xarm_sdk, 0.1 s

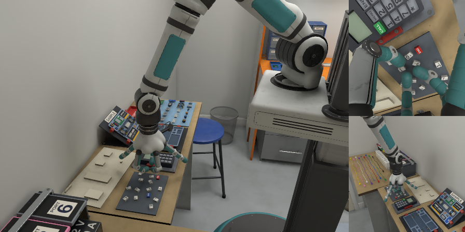R 450 284 45, 0 0 -100, -29 96 0, 19, tips 0 -17 133, 112 -37 130, 11 14 133, -11 15 133, -110 -36 132. Base. Camera 86 924 637, 35 -81 -47, -92 -40 0
arm.set_servo_cartesian([450.1, 284.4, 45.0, -179.8, 0.1, -163.2])
arm.set_gripper_position(105)
arm.move_thumb(0.0, -17.2, 132.7)
arm.move_index(112.4, -36.6, 129.6)
arm.move_middle(10.7, 14.3, 133.0)
arm.move_ring(-10.6, 14.7, 133.0)
arm.move_little(-110.0, -35.7, 131.8)
base.move(0.0, 0.0, 0.0)

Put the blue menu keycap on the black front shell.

arm.set_servo_cartesian([428.0, 338.8, 44.9, -179.8, 0.1, -158.2])
arm.set_gripper_position(106)
arm.move_thumb(0.0, -17.3, 132.8)
arm.move_index(112.3, -36.5, 129.7)
arm.move_middle(10.5, 15.2, 133.0)
arm.move_ring(-10.8, 14.8, 132.9)
arm.move_little(-113.5, -36.7, 128.2)
base.move(0.1, 0.0, 0.0)
